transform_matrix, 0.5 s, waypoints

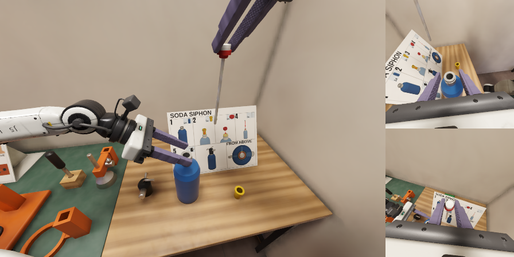R 501 51 522, 57 44 -69, 61 -80 0, 31. L 409 124 244, 36 -71 -60, -89 -46 1, 58. Base. Camera 154 24 542, 77 23 -60, 28 -96 0
right matrix: 0.551 0.605 0.575 0.501 0.414 -0.796 0.441 0.051 0.724 -0.005 -0.689 0.522; gripper: 0.031
left matrix: 0.279 -0.890 0.361 0.409 -0.535 -0.456 -0.711 0.124 0.798 0.005 -0.603 0.244; gripper: 0.058
base: 0.000 0.000 0.000

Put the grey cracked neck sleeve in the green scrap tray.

right matrix: 0.551 0.606 0.575 0.501 0.414 -0.796 0.442 0.051 0.725 -0.005 -0.689 0.522; gripper: 0.021
left matrix: 0.278 -0.890 0.362 0.409 -0.535 -0.457 -0.711 0.124 0.798 0.004 -0.603 0.244; gripper: 0.018
